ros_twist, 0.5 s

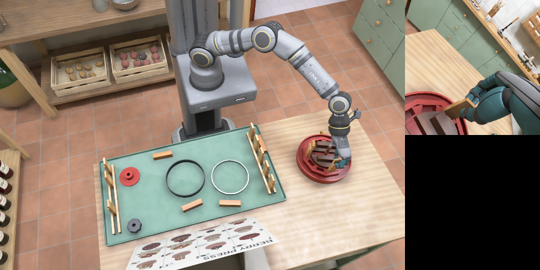R 557 346 117, 3 -1 -100, 99 -11 3, 14, tips 12 28 105, 17 54 105, 4 54 106. Base. Camera 943 -174 1128, -51 8 -85, 23 97 -5

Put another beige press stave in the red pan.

twist: {linear: {x: -0.008, y: -0.130, z: 0.070}, angular: {x: 0.03, y: 0.01, z: -0.24}}
gripper: {position: 0.026}
thumb: {thumb_x: 0.002, thumb_y: -0.003, thumb_z: 0.000}
index: {index_x: 0.003, index_y: -0.002, index_z: 0.000}
middle: {middle_x: 0.002, middle_y: -0.002, middle_z: 0.000}
cmd_vel: {linear: {x: 0.000, y: 0.000}, angular: {z: 0.000}}
